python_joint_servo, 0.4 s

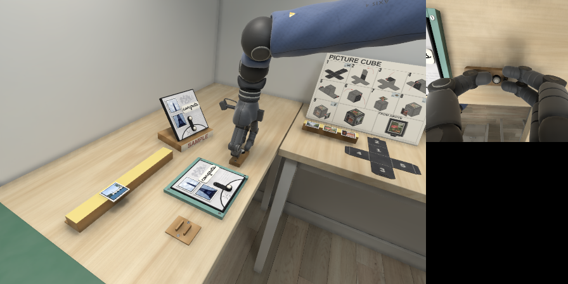R joints 0 130 -20 96 -66 38 -156, 513 -826 18, 0 0 -100, -30 -95 0, 17, tips 0 -20 159, 15 18 160, -15 19 160. Torso joints 314. Base. Camera 517 -213 415, 12 -84 -52, -98 -18 7
arm.servo_j([0.005, 2.272, -0.345, 1.667, -1.159, 0.657, -2.721])
arm.gripper.move(0.017)
arm.move_thumb(0.000, -0.020, 0.159)
arm.move_index(0.015, 0.018, 0.160)
arm.move_middle(-0.015, 0.019, 0.160)
torso.move(0.314)
base.move(0.000, 0.000, 0.000)

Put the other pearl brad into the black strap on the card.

arm.gripper.move(0.008)
arm.move_thumb(0.000, -0.015, 0.157)
arm.move_index(0.015, 0.014, 0.160)
arm.move_middle(-0.015, 0.014, 0.160)
